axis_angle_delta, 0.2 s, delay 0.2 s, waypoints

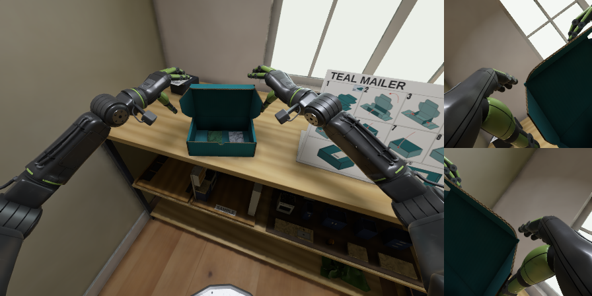R 648 -142 1048, 68 38 -63, 55 31 78, 96, tips 14 -13 122, 21 106 124, 4 106 125, -13 107 122, -28 104 103. L 653 115 1045, 63 -45 -64, -52 37 -77, 96, tips 15 12 123, 21 -106 124, 4 -106 126, -13 -107 122, -28 -104 102. Base. Camera 104 -2 1321, 72 -3 -70, -4 -100 0

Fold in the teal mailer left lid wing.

right position: -0.1 0.9 -0.2; rotation: 0.96 0.27 -0.10 0.2; thumb: 0.0 0.1 0.0; index: 0.0 0.0 0.0; middle: 0.0 0.0 0.0; ring: 0.0 0.0 0.0; little: 0.1 0.0 0.0
left position: 0.9 -3.4 0.2; rotation: -0.30 -0.41 0.86 3.2; thumb: 0.0 0.0 0.0; index: 0.0 0.1 0.0; middle: 0.0 0.0 0.0; ring: 0.0 0.0 0.0
base: 0.0 0.0 0.0
